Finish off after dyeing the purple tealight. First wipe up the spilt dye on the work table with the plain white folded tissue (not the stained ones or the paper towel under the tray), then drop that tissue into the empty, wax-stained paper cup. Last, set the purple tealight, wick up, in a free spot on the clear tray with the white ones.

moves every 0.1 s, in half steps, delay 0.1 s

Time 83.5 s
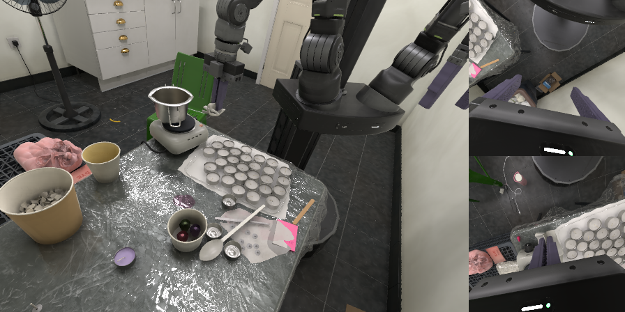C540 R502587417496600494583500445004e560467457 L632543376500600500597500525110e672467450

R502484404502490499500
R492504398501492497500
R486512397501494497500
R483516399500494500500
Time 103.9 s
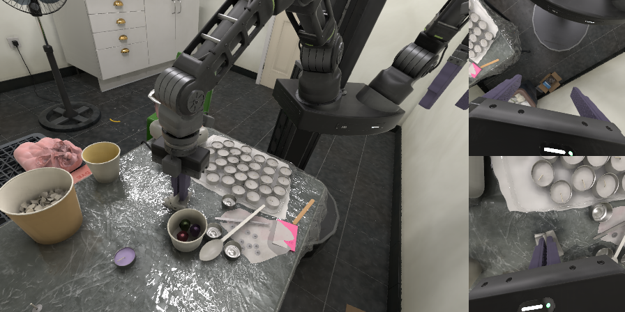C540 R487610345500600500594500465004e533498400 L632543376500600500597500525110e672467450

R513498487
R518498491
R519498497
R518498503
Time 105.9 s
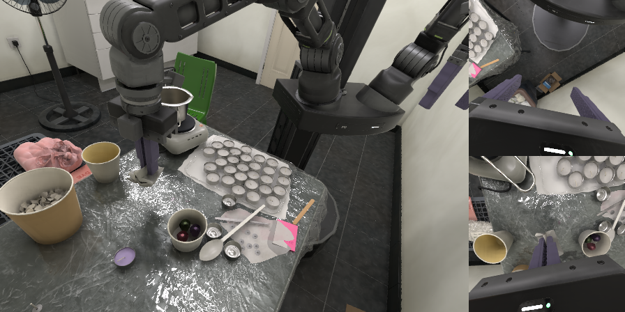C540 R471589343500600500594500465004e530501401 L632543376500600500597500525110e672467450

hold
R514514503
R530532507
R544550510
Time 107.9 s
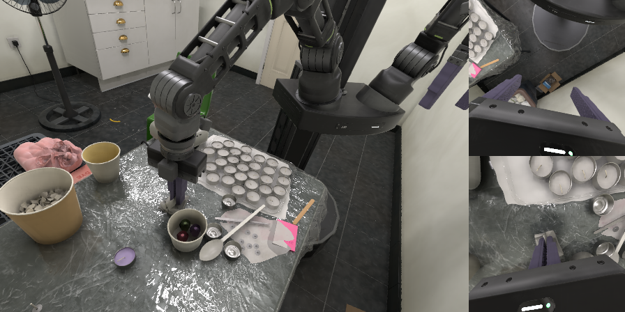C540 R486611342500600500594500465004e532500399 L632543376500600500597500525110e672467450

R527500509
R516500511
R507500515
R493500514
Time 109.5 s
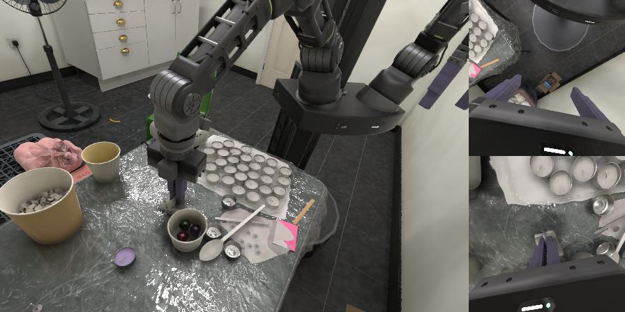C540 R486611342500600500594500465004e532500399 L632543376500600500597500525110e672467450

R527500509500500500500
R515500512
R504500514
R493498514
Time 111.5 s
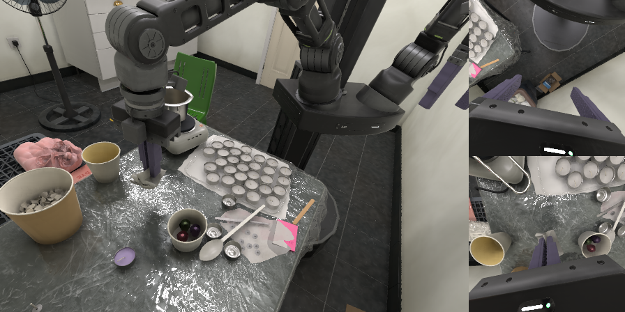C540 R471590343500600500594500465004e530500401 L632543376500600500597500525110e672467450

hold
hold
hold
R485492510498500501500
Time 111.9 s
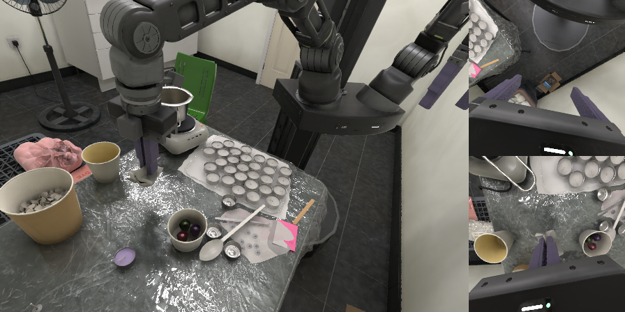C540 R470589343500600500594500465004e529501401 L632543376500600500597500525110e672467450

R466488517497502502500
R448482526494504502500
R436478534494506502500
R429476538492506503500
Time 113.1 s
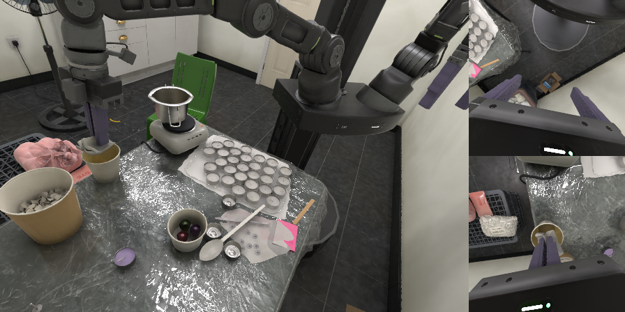C540 R439586358496599491590500457004e516517408 L632543376500600500597500525110e673467450

hold
hold
R503514505
R505530504
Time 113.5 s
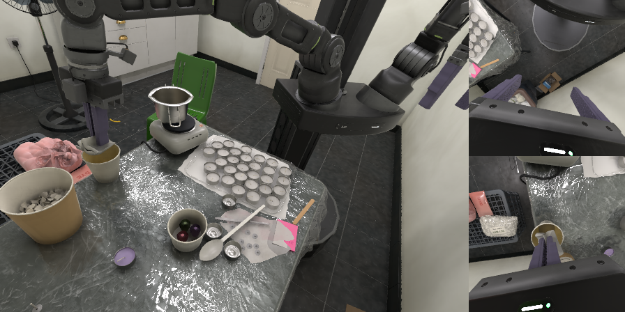C540 R439586358495599491590500457004e516517408 L632543376500600500597500525110e672467450

R504536502500502500500
R503534501
R501532502
R501528502
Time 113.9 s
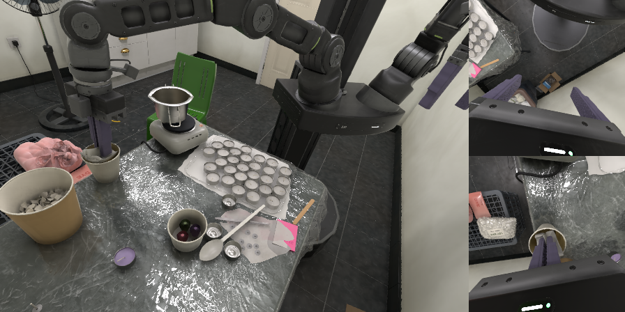C540 R440595358495599491590500456004e515518407 L632543376500600500597500525110e672467450

R501526502
R501524502500500500517
R501514502
hold
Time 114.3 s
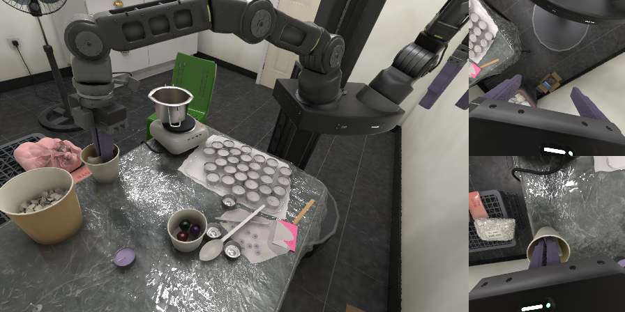C540 R440601358496600491590500456004e515520407 L632543376500600500597500525110e672467450

hold
hold
hold
hold
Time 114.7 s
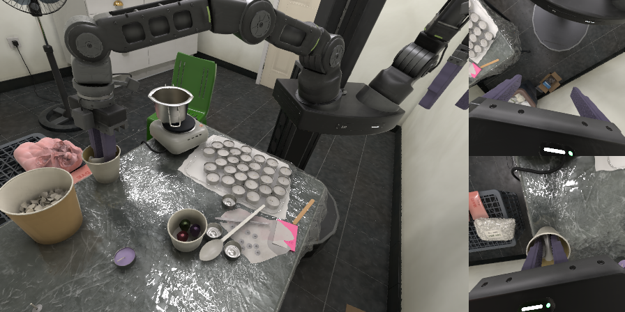C540 R440601358496599491590500456021e515520407 L632543376500600500597500525110e672467450

hold
hold
hold
hold
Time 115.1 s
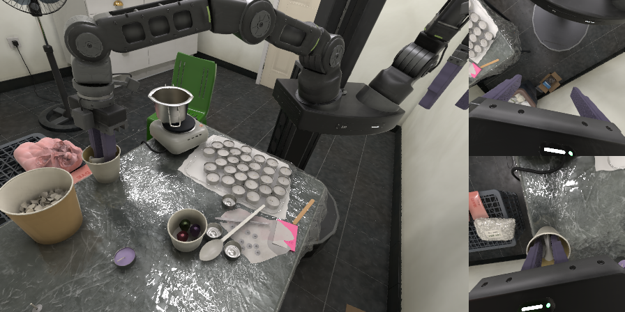C540 R440601358495599491590500456021e515520407 L632543376500600500597500525110e672467450

hold
R503478505
R503460505
R503446505
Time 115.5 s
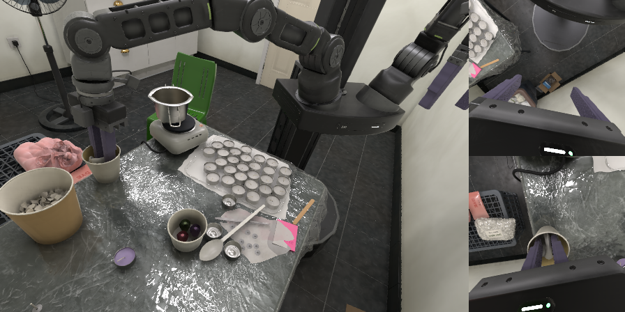C540 R440598358495599491590500456021e515519407 L632543376500600500597500525110e672467450

R503444505
R502448503
R502460503
R502476503
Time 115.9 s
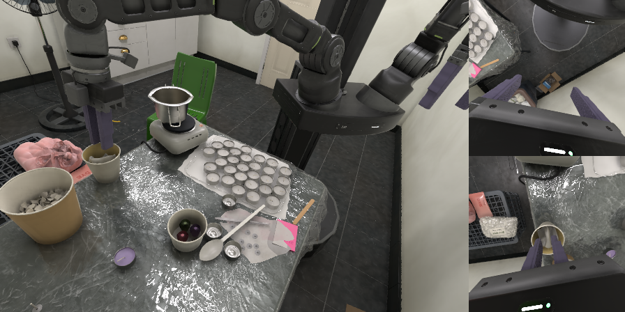C540 R440587358495599491590500456021e516516408 L632543376500600500597500525110e672467450

hold
hold
R513498482497504502508
R524498459495510503521
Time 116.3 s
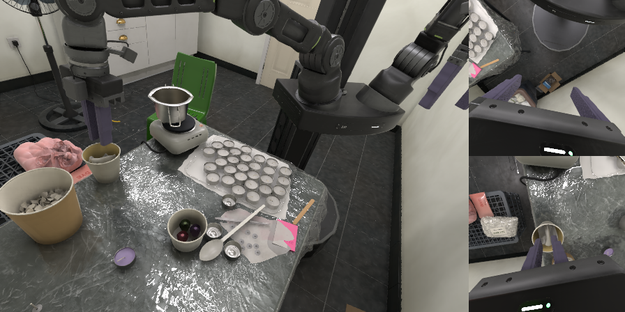C540 R440585358495599491590500456021e516516408 L632543376500600500597500525110e672467450

R537498439493516504500
R542502425492520505530
R547506418493522507500
R547516418493522507500
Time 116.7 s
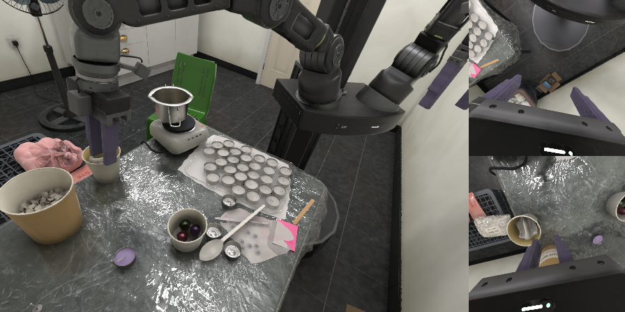C540 R448586343490599486583501444037e521511404 L632543376500600500597500525110e672467450

R546526420491522508500
R548534422491522508500
R546536423490522506500
R544534424490522506500
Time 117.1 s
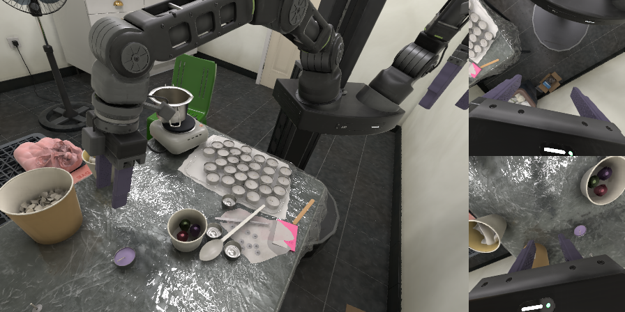C540 R458593324482597483572501431051e528510396 L632543376500600500597500525110e672467450

R542530425491522508500
R539524428491522508500
R529518446493516507500
R521512465495510503500
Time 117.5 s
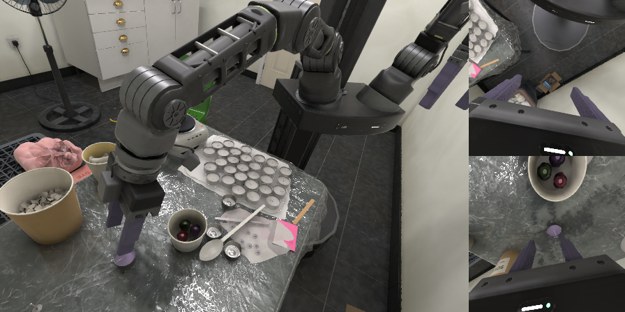C540 R466600307474595481560500420051e535517387 L632543376500600500597500525110e672467450

R511504484497506502500
hold
hold
hold
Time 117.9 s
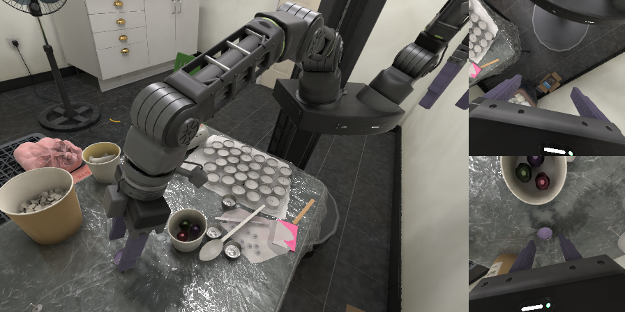C540 R468601304472594480556500417051e537520384 L632543376500600500597500525110e672467450

R499516503
R498534504502500499500
R498538504
R499530503
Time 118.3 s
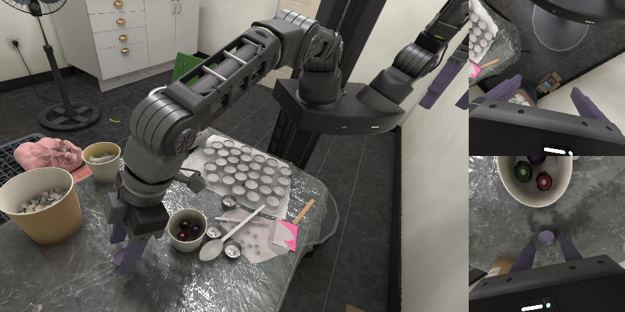C540 R468606304472594481557500417051e536523384 L632543376500600500597500525110e672467450

R501516502
hold
hold
hold
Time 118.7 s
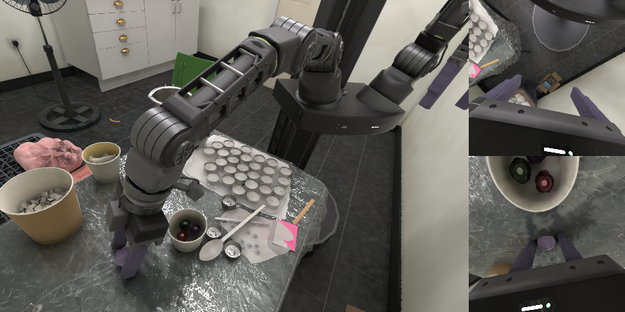C540 R467610304472594481557500418051e536526383 L632543376500600500597500525110e673467450

R500496504500500500480
hold
R502498503
hold
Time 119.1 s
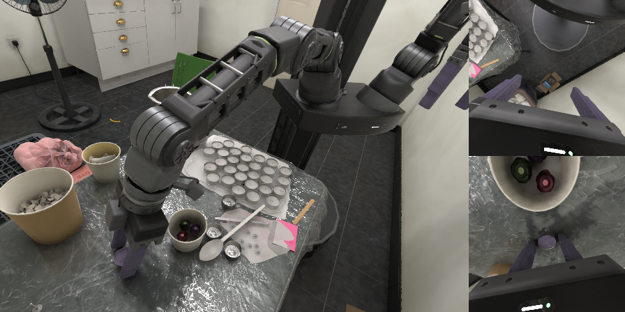C540 R467610304472594481557500418051e536526383 L632543376500600500597500525110e672467450

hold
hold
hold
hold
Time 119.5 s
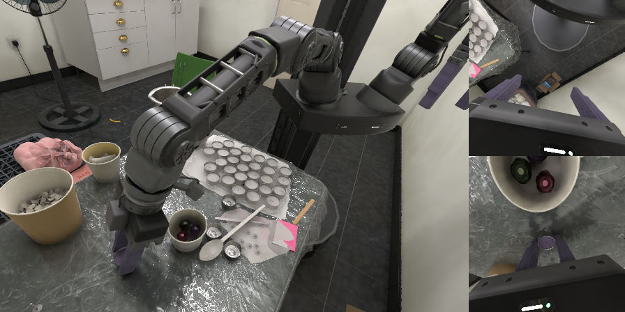C540 R467610304472594481557500418036e536526383 L632543376500600500597500525110e672467450

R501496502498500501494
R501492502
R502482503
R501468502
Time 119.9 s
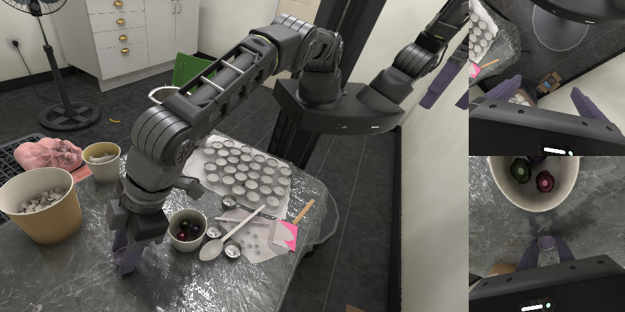C540 R467609304472594481557500418036e536525383 L632543376500600500597500525110e672467450

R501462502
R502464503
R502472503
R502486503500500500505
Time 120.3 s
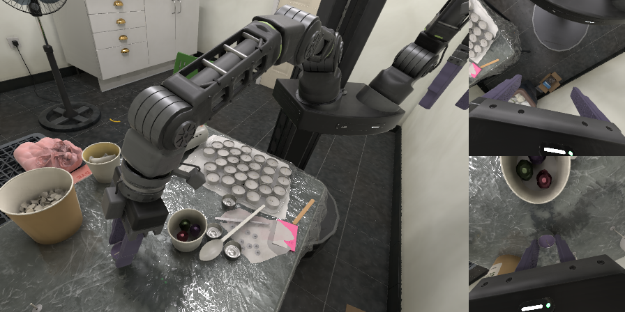C540 R467602304472594480557500418036e536521384 L632543376500600500597500525110e672467450

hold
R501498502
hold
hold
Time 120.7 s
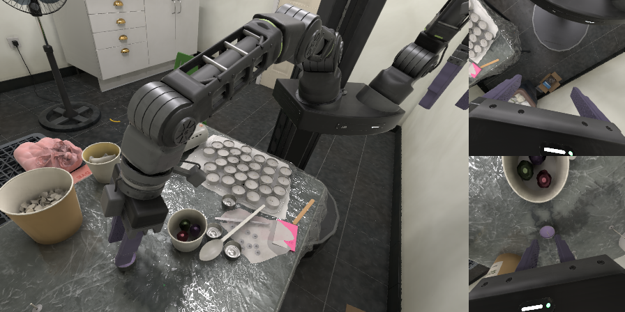C540 R467601304472594481557500418036e536521384 L632543376500600500597500525110e672467450

hold
R502498503500500500518
hold
hold
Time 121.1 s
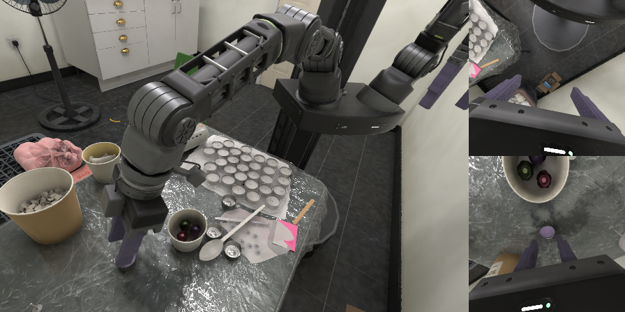C540 R467601304472594481557500417044e536521384 L632543376500600500597500525110e672467450

R501496502
R504506500
R508526497
R508536497
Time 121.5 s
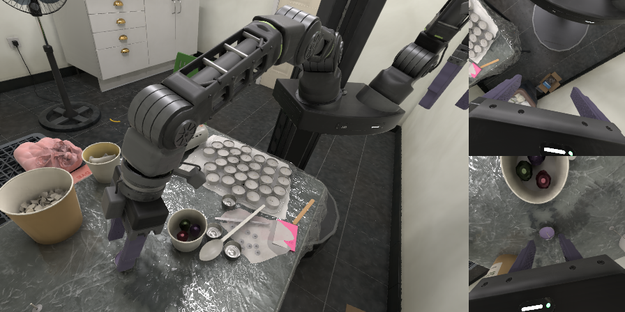C540 R468603304472594481557500417052e536522384 L632543376500600500597500525110e672467450

R504534500
R502522503
R502508503
hold
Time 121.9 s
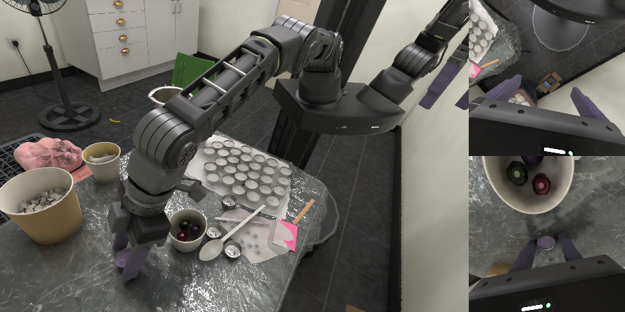C540 R468610303472594481557500418052e536525383 L632543376500600500597500525110e672467450

hold
R501498502500500500480
hold
hold
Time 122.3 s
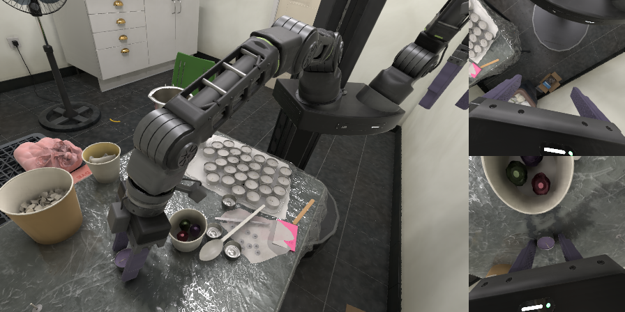C540 R468610303472594481557500418052e536526383 L632543376500600500597500525110e672467450

hold
hold
hold
hold
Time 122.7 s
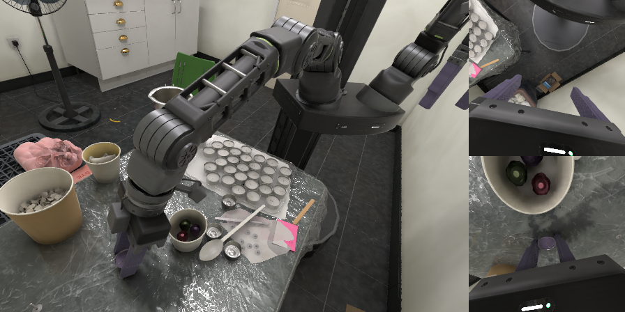C540 R468610303472594481557500418036e536526383 L632543376500600500597500525110e672467450

hold
R502494503500500500494
R502492503
R501484502
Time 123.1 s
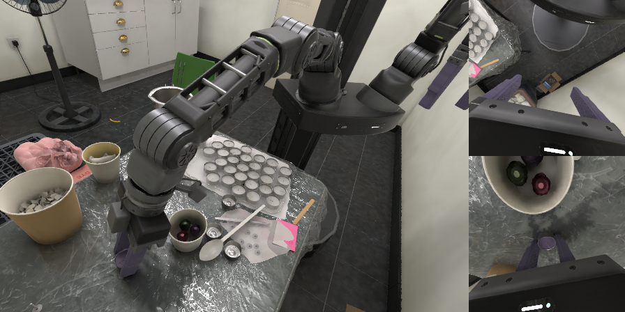C540 R468610303472594481557500418036e536526383 L632543376500600500597500525110e672467450

R501470502
R502460503
R502462503
R502474503
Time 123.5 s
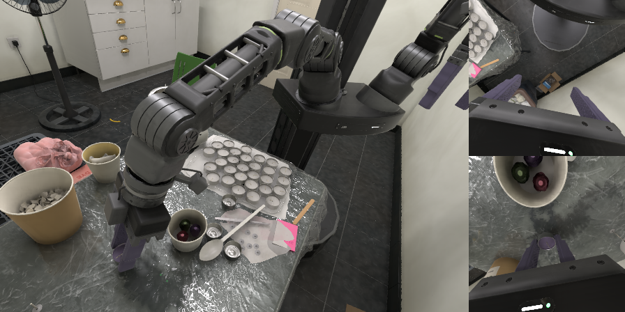C540 R468604303472594481557500418036e537523384 L632543376500600500597500525110e672467450

hold
R501496502
hold
hold
